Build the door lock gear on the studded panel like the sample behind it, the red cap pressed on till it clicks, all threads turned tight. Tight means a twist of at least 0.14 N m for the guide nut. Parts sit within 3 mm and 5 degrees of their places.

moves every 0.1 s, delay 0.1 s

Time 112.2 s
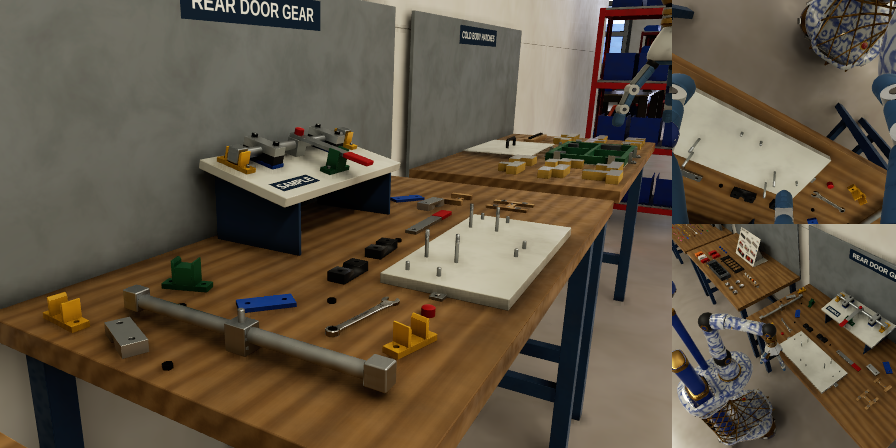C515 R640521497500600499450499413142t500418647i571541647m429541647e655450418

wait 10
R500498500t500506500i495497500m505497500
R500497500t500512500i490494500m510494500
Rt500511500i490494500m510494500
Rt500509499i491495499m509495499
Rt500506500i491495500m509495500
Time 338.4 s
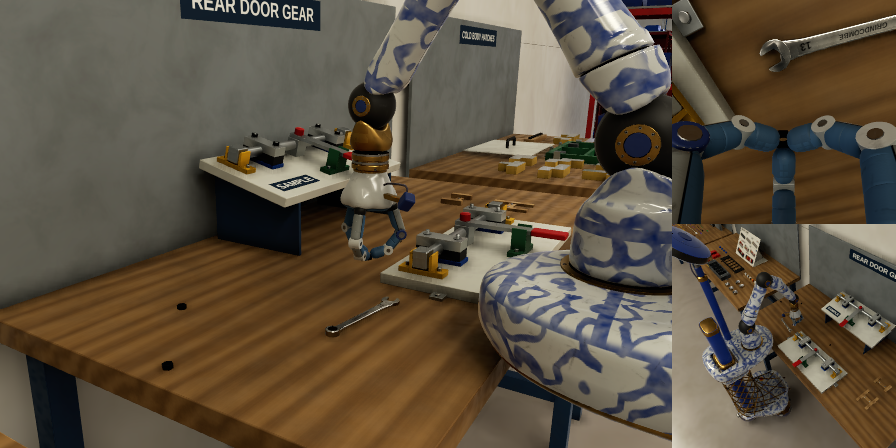C515 R515576479499600500402500478008t500487632i510506632m490506632e559449453

R528495518500469500500
R527494517501470499500e518495505
R527494517501470499500e517495504
R527494517500469499500e519496505
R528495518500469500500
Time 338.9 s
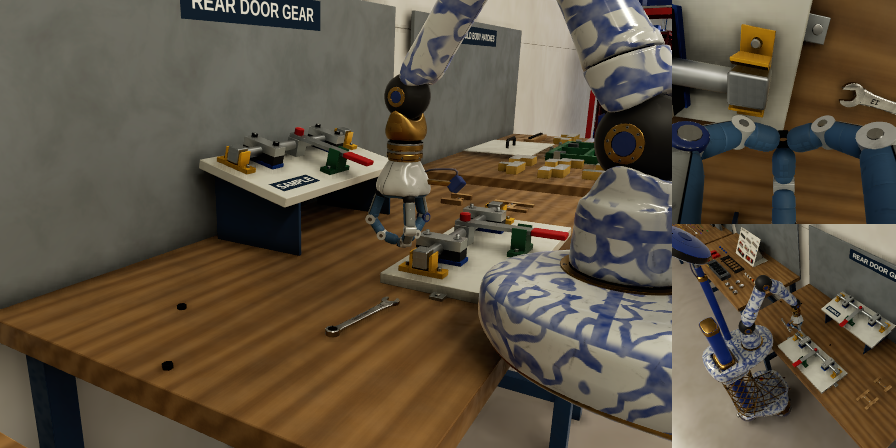C515 R530573489500600500430500429008t500487632i510506632m490506632e570446457

R527495518501469500500
R527494518501469499500
R527496517500470499500
R525498516500472500500
R519503512501479500500
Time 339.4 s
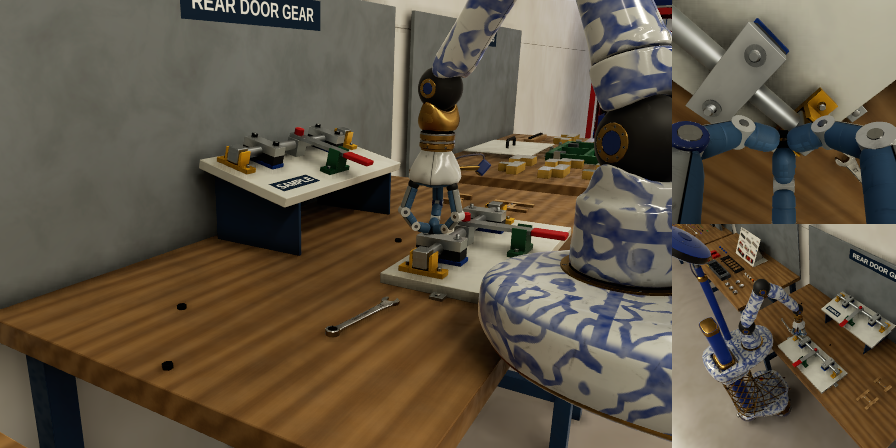C515 R545571498500600500479500402008t500487632i510506632m490506632e580445460

R511506507501487499500
R505505503500494499500
Ri495496496m505496496
hold
hold
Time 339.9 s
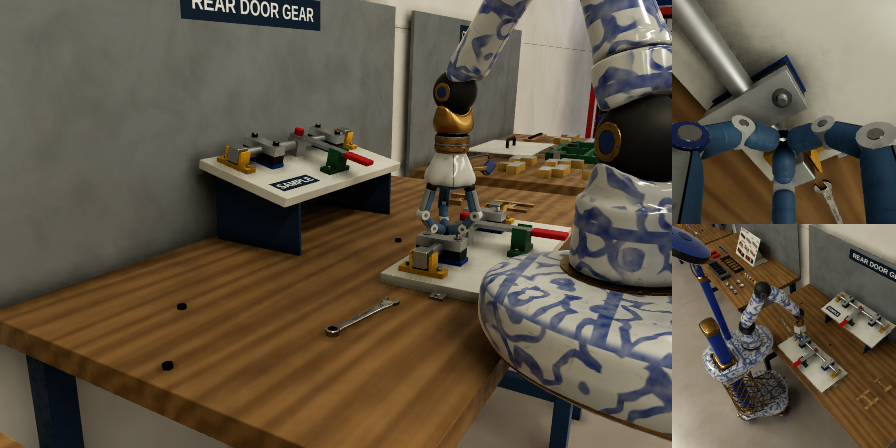C515 R550573501500600500496500400008t500487632i510506632m490505632e581446462

R508500505
R517500509
R516502509
R510503505
R504504503
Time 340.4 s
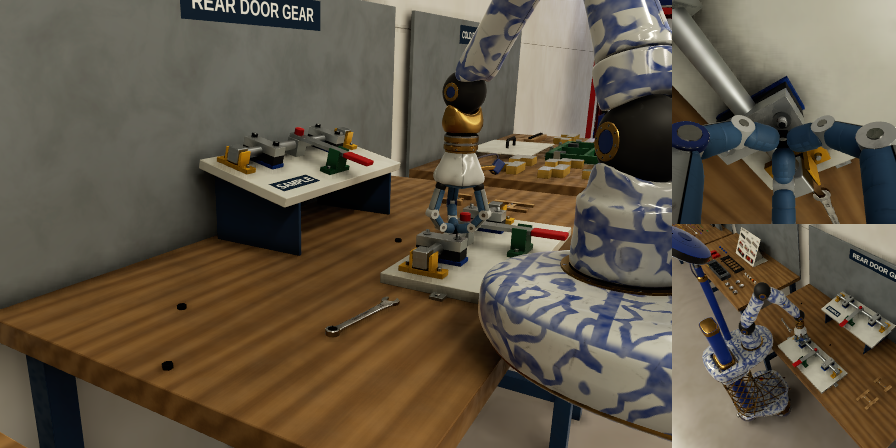C515 R555573504500600500496500400008t500487632i510506632m490505632e584446463

R502505501
hold
hold
R500501500499523500500
R500501500499547500500
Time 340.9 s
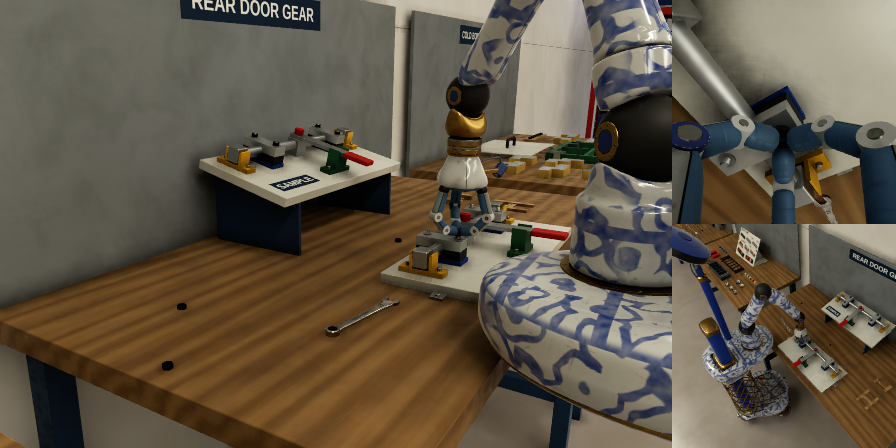C515 R556574504500600500492500400008t500487632i510506631m490505631e583447464

R501501499500557500500
R501501499500559500500
R502501499499559500500
R502501499499559500500
R502501499500559500500i496496497m505496497
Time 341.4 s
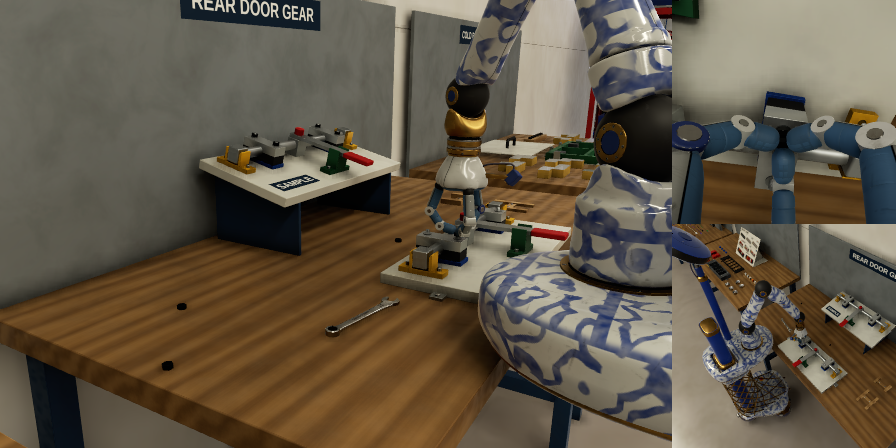C515 R556574504500600500410500457008t500487632i510506631m490506631e577446461

R502501498500558500500
R502501498499558500500
R502501498499559500500
R502501498500559500500
R501501498500559500500m505495496
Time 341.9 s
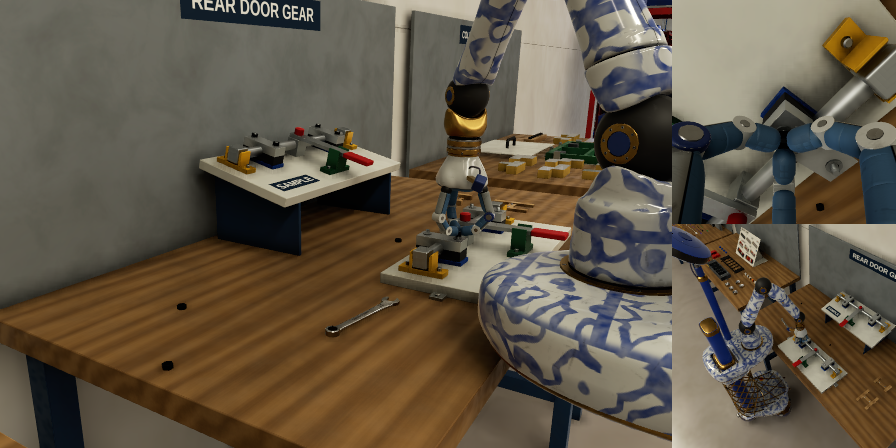C515 R556574504500600500426500567008t500488631i510506632m490506632e571446458

R501501498499558500500
R501501498499558500500
R501501498500559500500
R501501498500559500500
R500501498500559500500m505495496
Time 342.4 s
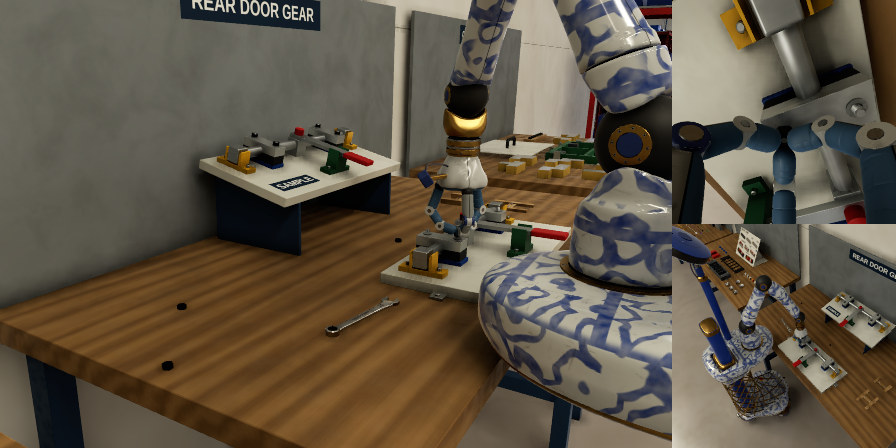C515 R555574504500600500513500599008t500488631i510506632m490506632e563448455

R500501498500558500500
R500501498500558500500
R500501499500559500500e480506492
R500501499500559500500
R500501500501558500500
